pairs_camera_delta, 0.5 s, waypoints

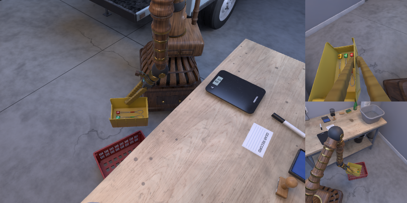R -158 -7 1335, -62 54 57, -12 -79 61, 2. Camera 1587, 1 -63 -78

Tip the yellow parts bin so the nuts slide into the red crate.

position x=+4 y=+36 z=+40 rotation rx=-1.1 ry=+0.1 rz=+0.1 grip=-2
